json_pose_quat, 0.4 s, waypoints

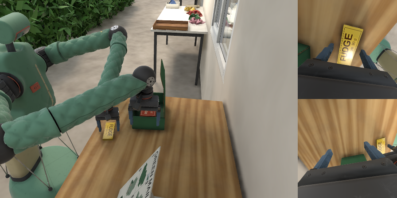R 807 -376 183, 0 0 -100, -100 2 0, 99. L 611 -238 23, 0 0 -100, -100 -8 0, 82. Base. Camera 865 -1099 753, -5 85 -53, 100 5 0
{"right": {"position": [0.807, -0.376, 0.183], "rotation": [0.001, -0.699, 0.716, 0.000], "gripper": 0.099}, "left": {"position": [0.611, -0.238, 0.023], "rotation": [0.002, -0.736, 0.677, -0.002], "gripper": 0.082}, "base": [0.000, 0.000, 0.000]}

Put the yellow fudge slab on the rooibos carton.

{"left": {"position": [0.611, -0.237, 0.016], "rotation": [0.001, -0.736, 0.677, 0.000], "gripper": 0.042}, "base": [0.000, 0.000, -0.001]}
